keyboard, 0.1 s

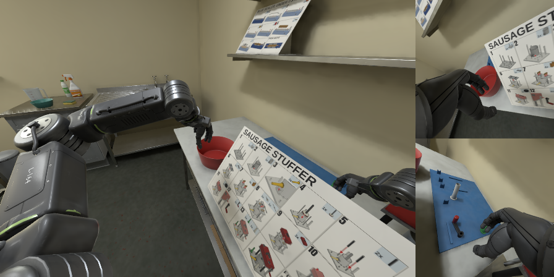R 453 418 319, -10 99 14, 46 -7 89, 36, tips 13 15 104, 20 64 105, 5 64 106, -8 34 56, -18 33 50. L -14 277 424, 0 100 0, -50 -1 -87, 36, tips 13 -15 104, 20 -64 106, 5 -64 105, -8 -34 55, -18 -33 50. Base. Head 30 31. Camera 600, 0 52 85, 100 0 0

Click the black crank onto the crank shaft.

R> f20 w14 i1 x1 L> f1 s1
